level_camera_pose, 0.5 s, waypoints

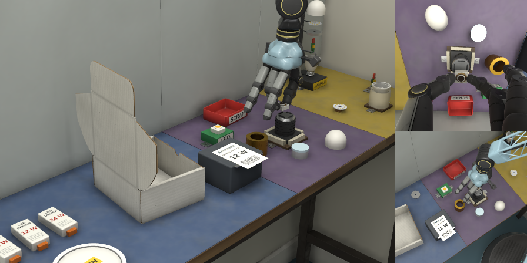R 239 707 1655, -2 100 0, -69 -1 -72, 23, tips 0 -24 175, 30 100 174, 0 22 177, -30 108 170. Camera 820, 1 44 90, 100 -1 0
R560677664498600500431499428023t500500500i500500500m500500500r500500500

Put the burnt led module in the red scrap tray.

R536678683490599495423489437009t500518493i500494502m500473489
